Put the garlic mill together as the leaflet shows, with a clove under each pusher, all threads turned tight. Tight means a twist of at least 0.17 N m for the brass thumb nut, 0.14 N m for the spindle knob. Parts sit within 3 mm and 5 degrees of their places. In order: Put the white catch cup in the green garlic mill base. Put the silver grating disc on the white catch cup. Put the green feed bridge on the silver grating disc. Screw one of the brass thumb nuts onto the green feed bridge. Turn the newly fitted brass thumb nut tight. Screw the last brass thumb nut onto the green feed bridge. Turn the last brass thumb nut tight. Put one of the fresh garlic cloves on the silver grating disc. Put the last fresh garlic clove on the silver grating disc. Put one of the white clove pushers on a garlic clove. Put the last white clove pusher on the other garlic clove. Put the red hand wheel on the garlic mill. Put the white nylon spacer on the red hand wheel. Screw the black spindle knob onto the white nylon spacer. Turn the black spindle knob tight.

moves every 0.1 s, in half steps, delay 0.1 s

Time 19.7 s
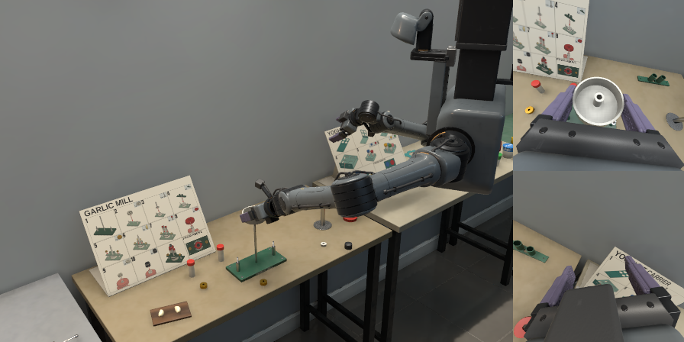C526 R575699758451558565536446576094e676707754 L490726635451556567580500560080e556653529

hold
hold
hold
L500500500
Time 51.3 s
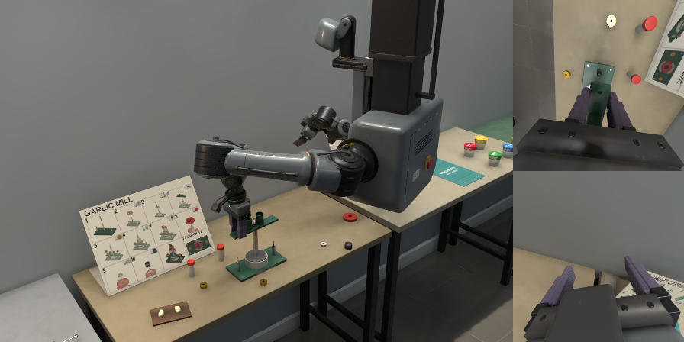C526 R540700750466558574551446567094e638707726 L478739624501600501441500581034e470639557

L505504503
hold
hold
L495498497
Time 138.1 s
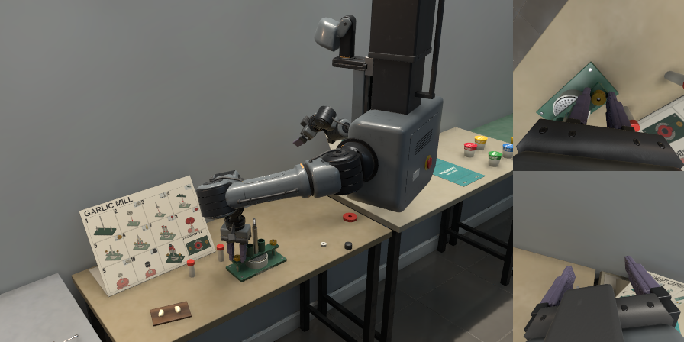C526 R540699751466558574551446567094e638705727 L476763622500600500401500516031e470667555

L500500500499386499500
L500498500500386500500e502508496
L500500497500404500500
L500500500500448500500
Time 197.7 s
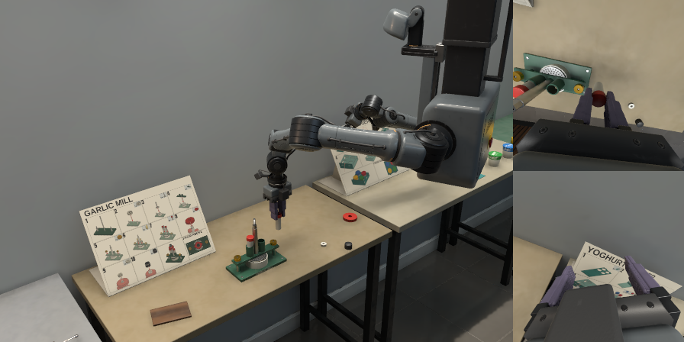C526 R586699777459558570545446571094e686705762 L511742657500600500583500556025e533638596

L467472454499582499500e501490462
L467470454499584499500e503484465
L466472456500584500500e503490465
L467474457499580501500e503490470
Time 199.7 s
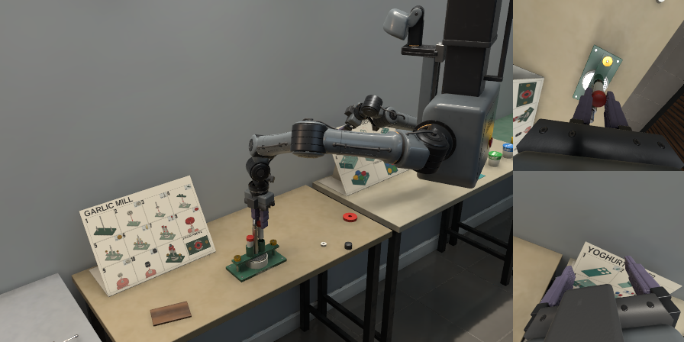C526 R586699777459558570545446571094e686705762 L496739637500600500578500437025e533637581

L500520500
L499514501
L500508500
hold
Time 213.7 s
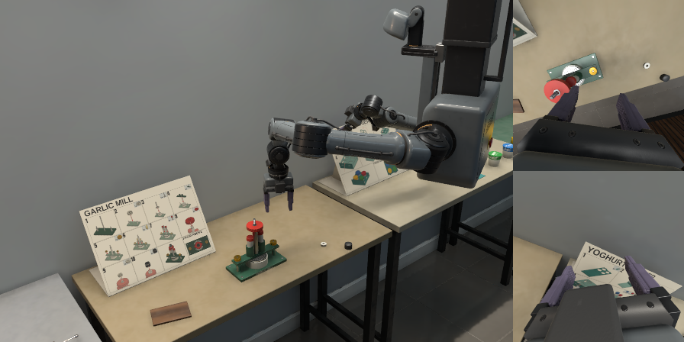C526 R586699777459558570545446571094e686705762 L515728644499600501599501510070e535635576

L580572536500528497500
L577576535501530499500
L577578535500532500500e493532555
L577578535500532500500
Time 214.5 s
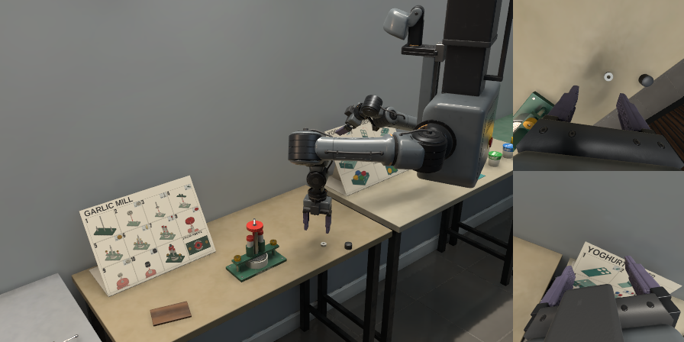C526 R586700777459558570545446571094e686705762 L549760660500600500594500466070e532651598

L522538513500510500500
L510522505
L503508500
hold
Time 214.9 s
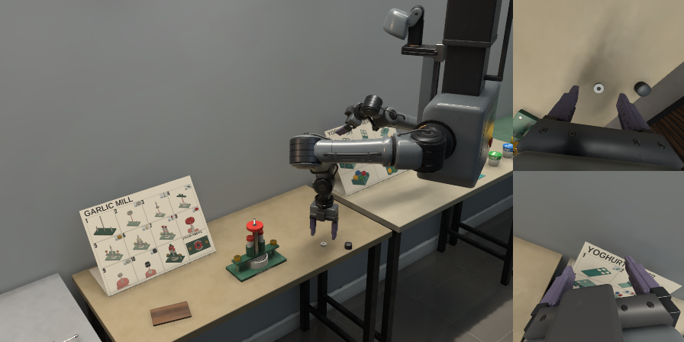C526 R586699777459558570545446571094e686705762 L554768662500600500592500460070e533657605

hold
hold
L500522500500500500472
L500546500
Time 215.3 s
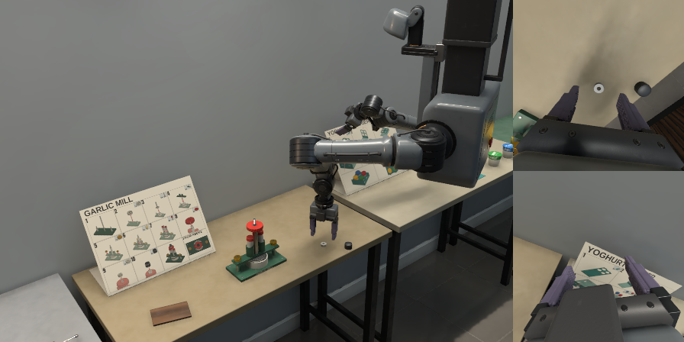C526 R586699777459558570545446571094e686705762 L554768662500600500592500460070e533657605

L501548499
L500536500500502500500
L499518499
L499504499
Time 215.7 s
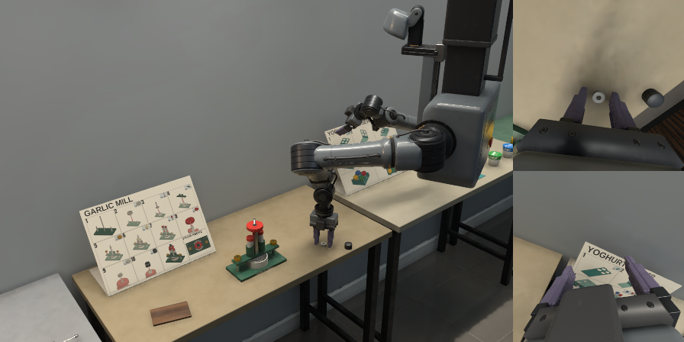C526 R586699777459558570545446571094e686705762 L554777662500600500591500459042e534663607

L500500500
hold
hold
hold
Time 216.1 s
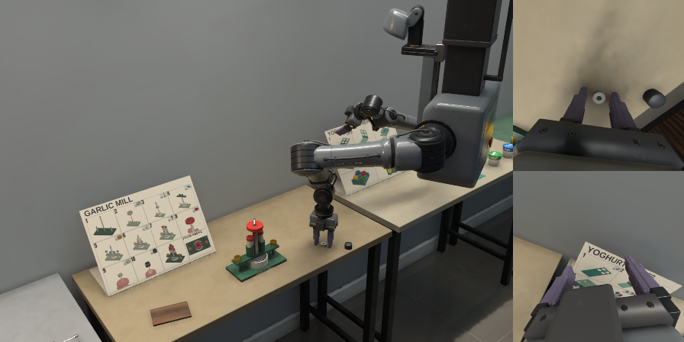C526 R586699777459558570545446571094e686705762 L554777662500600500591500459042e534663607

L500500500500500500460
L500500500500500500460
L500500500500500500460
L500500500500500500462
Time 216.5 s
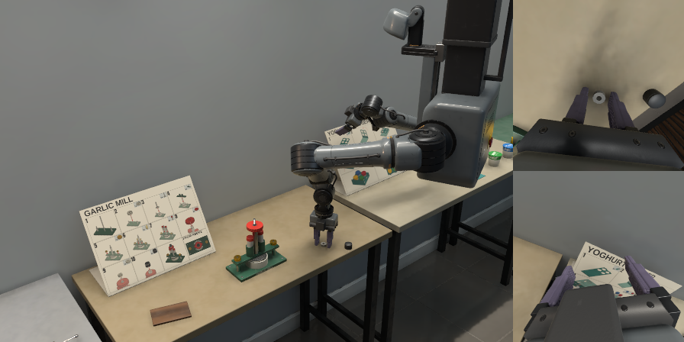C526 R586699777459558570545446571094e686705762 L554777662500600500591500459031e534663607

hold
hold
L500496500
L499482499
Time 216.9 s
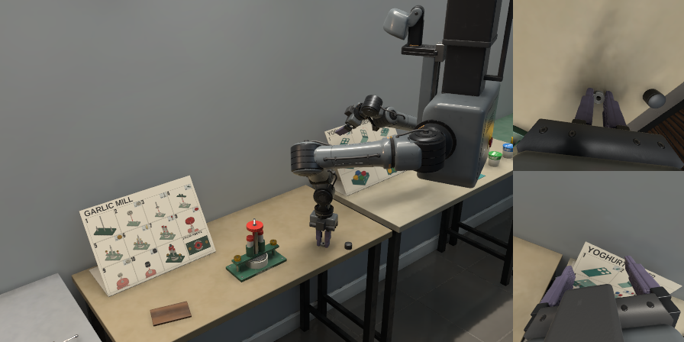C526 R586699777459558570545446571094e686705762 L554777662500600500591500459021e534663607

L495466497500498500500
L479458489500492500500
L461454481500486500500
L442444471500480500500e491456454
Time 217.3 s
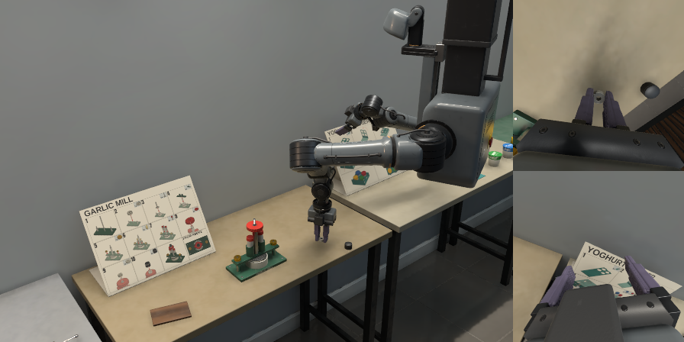C526 R586699777459558570545446571094e686705762 L551770660500600500593500463021e533659604

L428434465499474499500
L421428460499472499500
L420426459500472500500
L420426459500472500500
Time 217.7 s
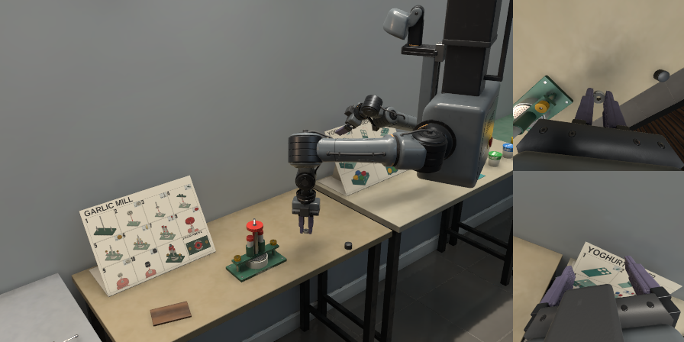C526 R586699777459558570545446571094e686705762 L535755653500600500598500482021e532649591

L419426460500472500500
L419428460500470500500
L420428459497470500500
L420426459497472500500
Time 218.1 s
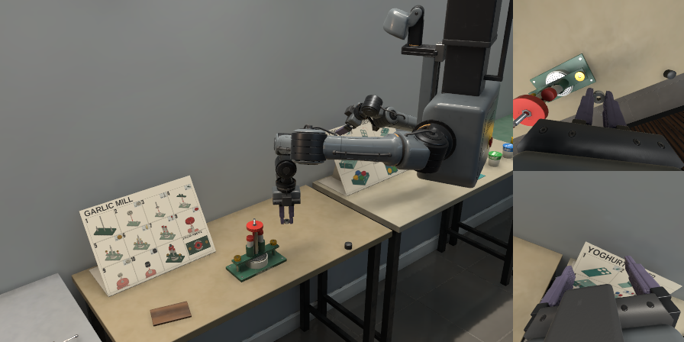C526 R586699777459558570545446571094e686705762 L517739643500600501600500505021e533641578

L420428462500472500500
L428438465500476500500e509470486
L439452468500482500500
L446474473499488501500
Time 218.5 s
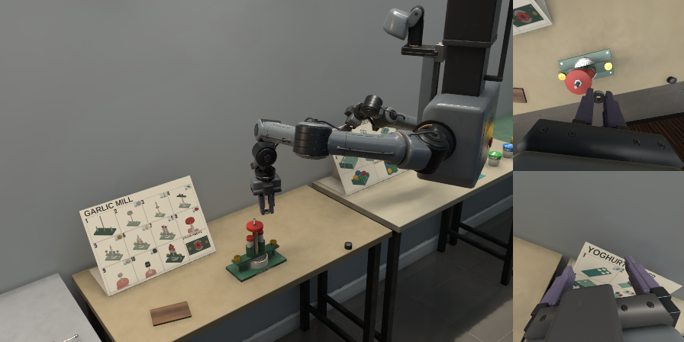C526 R586700777459558570545446571094e686705762 L501724635501600501597499524021e535634574

L455496476
L471518486
L486530494
L496524498
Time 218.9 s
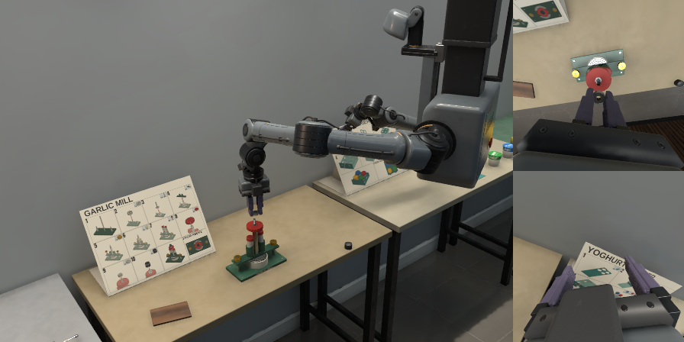C526 R585699777459558570545446571094e686705762 L492724631500600500596500528021e535634574

hold
L500502500
hold
hold
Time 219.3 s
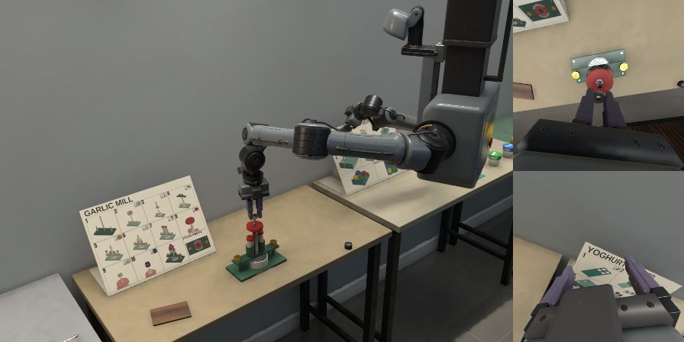C526 R586699777459558570545446571094e686705762 L492726631500600500596500527021e535636575

hold
hold
L498504510
L495508518501500501500
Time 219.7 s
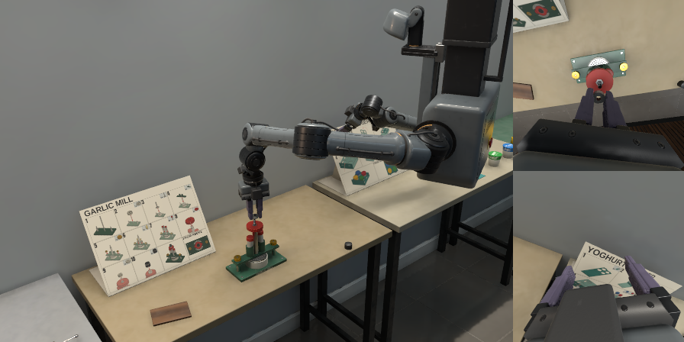C526 R586699777459558570545446571094e686705762 L492726631500600500596500528021e535636575

L495510515
L498512507
L500514500
L500514500
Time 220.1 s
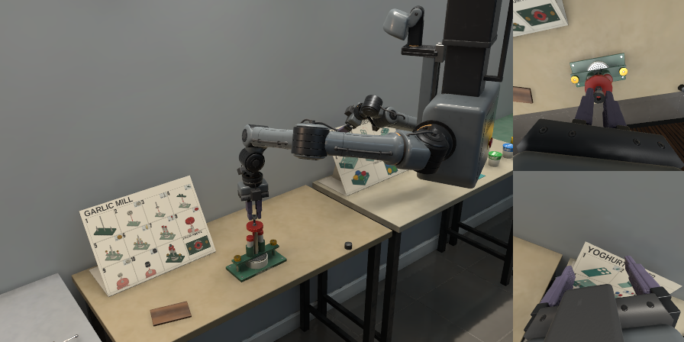C526 R586699777459558570545446571094e686705762 L491729634499600500596500527021e534637577

hold
hold
L500500500
hold
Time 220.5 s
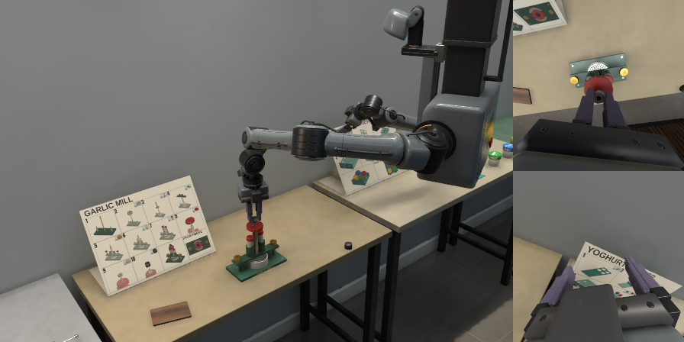C526 R586699777459558570545446571094e686705762 L491730634499600500596500527021e534638577

L500502500
L500508500
L500516500
L500520500
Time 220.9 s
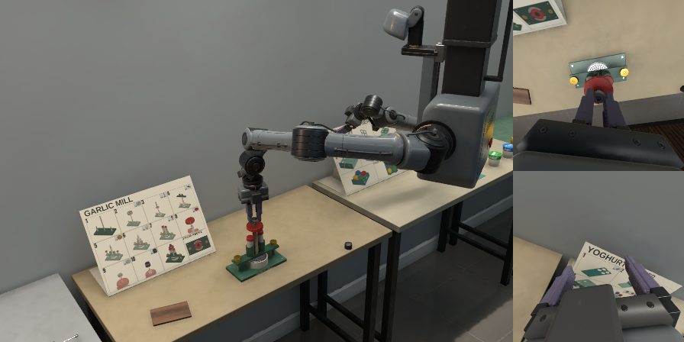C526 R586699777459558570545446571094e686705762 L491732634499600500596500527021e534638578

L500520500
L500512500
L500504500
hold
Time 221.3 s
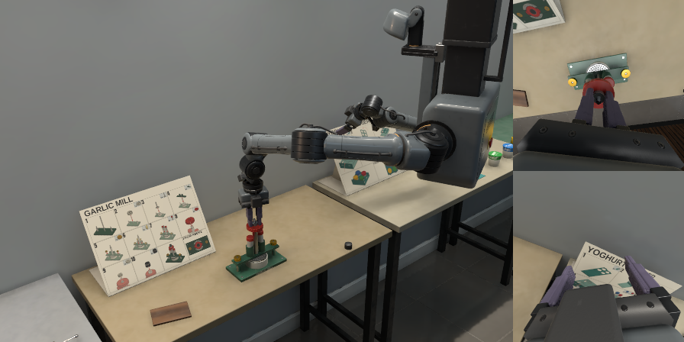C526 R586699777459558570545446571094e686705762 L491735634500600500596500527021e533640578

hold
L500500500500500500527
hold
hold
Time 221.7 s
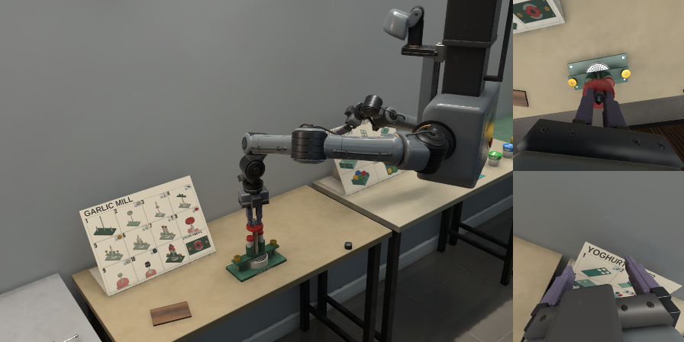C526 R586699777459558570545446571094e686705762 L491735634499600500596500527021e533640578

hold
hold
hold
L500488500
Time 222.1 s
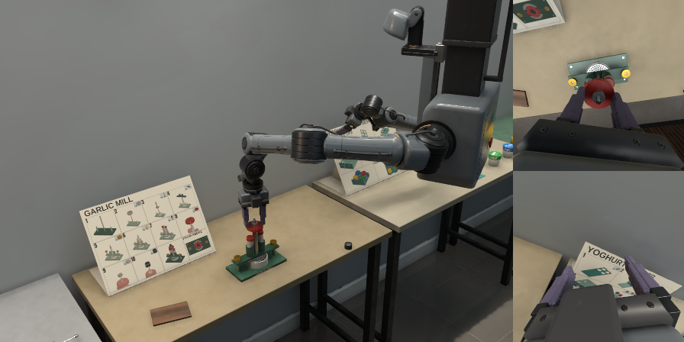C526 R586699777459558570545446571094e686705762 L491735634499600500596500527048e533640578

L500466500
L503448500500498500500
L510438502500496500500
L524450506500490500500
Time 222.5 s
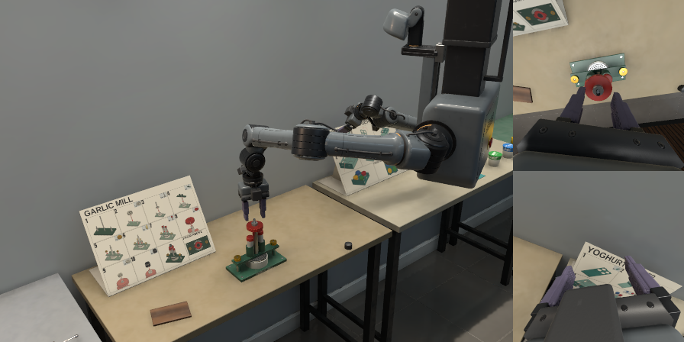C526 R586699777459558570545446571094e686705762 L492727634499600501596501529048e534637577

L539478511500482500500e506480489
L561508518499472499500e505484493
L585530523499460499500e502498493
L599544527500452500500
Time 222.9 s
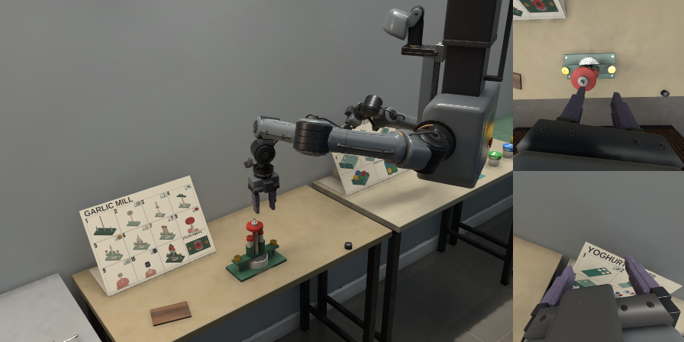C526 R586699777459558570545446571094e686705762 L503724637499600500589501545048e535633574

L606548529500450500500
L608548527501450499500
L609548529501448499500
L607548530500448497500
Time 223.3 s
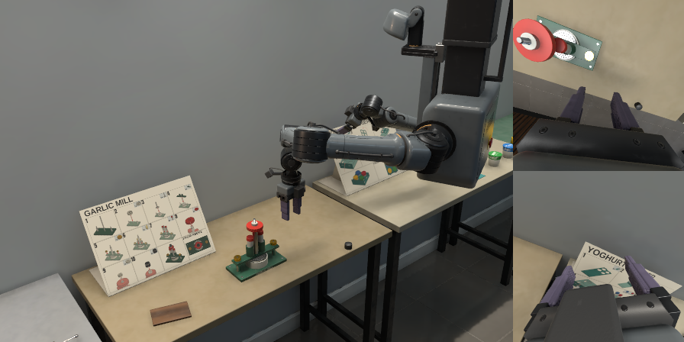C526 R586699777459558570545446571094e686705762 L526734643499600500566501575048e534638574

L609548532500448497500
L609550529500448500500e491534553
L609550529500448500500e494534565
L606548529500448500500e496540571
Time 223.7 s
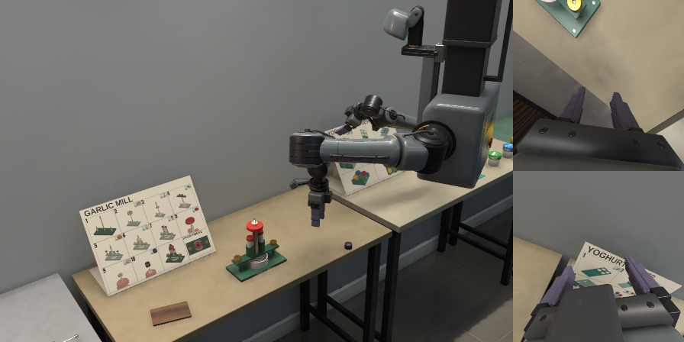C526 R586699777459558570545446571094e686705762 L550745649499600500532501595048e532645584

L603546528500448500500e501548577
L592544525501456499500e507548571
L573538518501466499500e508536557
L546536510500478500500e506534537
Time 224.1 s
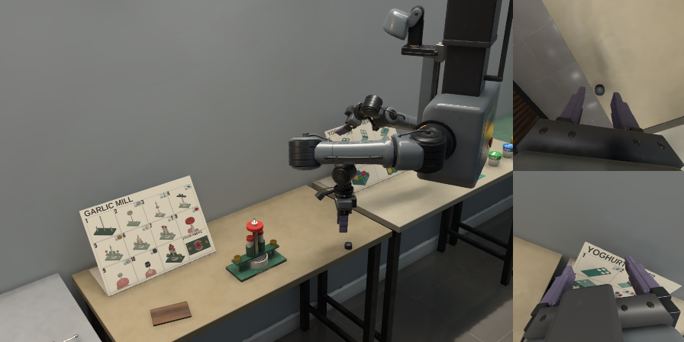C526 R586699777459558570545446571094e686705762 L572755655500600500497500600048e532655600

L521540505500488500500e506536519
L508536503e504528507
L501520501e501514501
Le500502500
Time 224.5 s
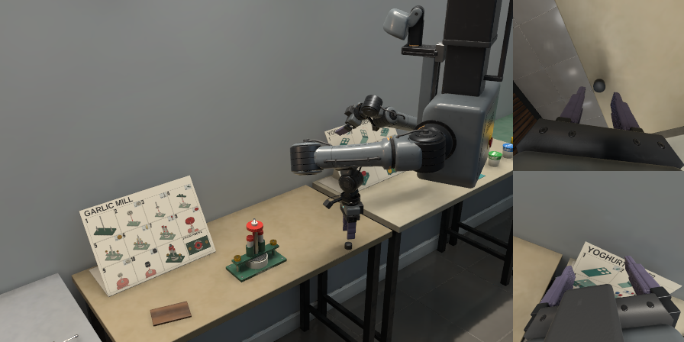C526 R586700777459558570545446571094e686705762 L577763656500600500489500599048e534662606

hold
hold
hold
L500518500
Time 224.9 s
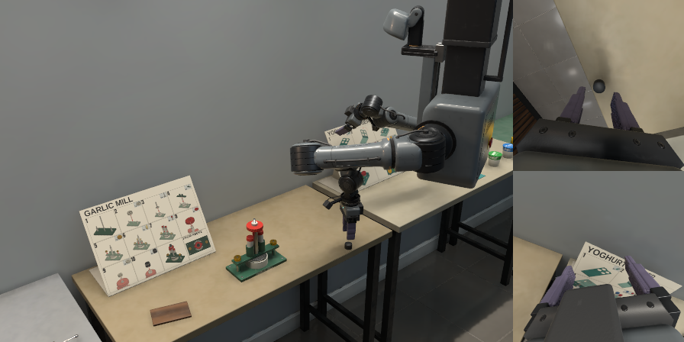C526 R586699777459558570545446571094e686705762 L576763656500600500489500599048e534663606

L501536501
L501546501
L501548501500498500500
L500540500
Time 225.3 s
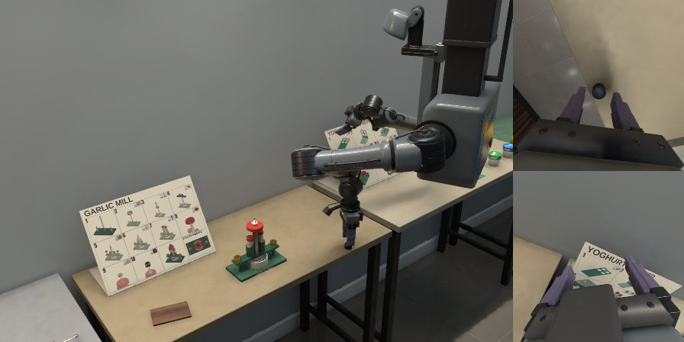C526 R586699777459558570545446571094e686705762 L576771657500600500489500599048e535667607

L500530500
hold
L500504500
L500500500
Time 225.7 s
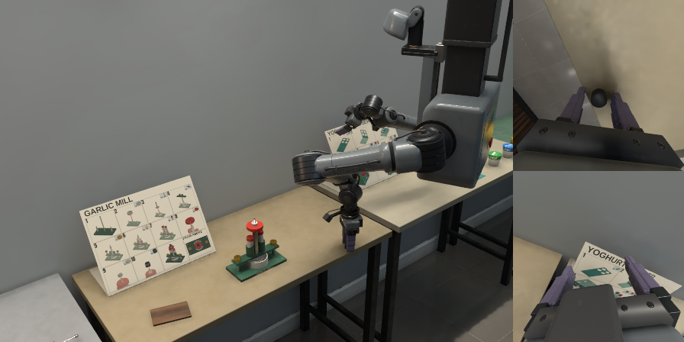C526 R586699777459558570545446571094e686705762 L577776657500600500489500599048e536672607

hold
L500500500501500499460
L500500500500500500460
L500498500500500500460
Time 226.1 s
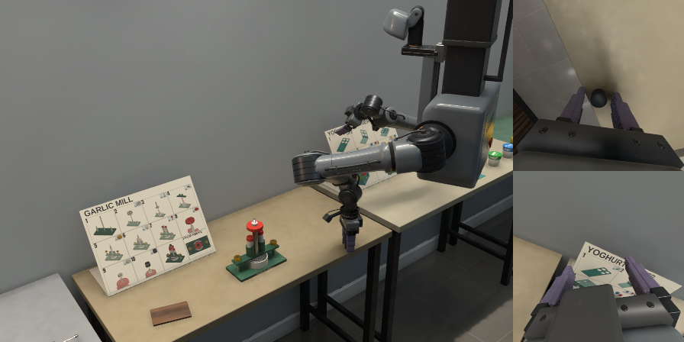C526 R586699777459558570545446571094e686705762 L576777657500600500488500599048e536672606

L501498501500500500460
L500500500500500500469
hold
L500498500
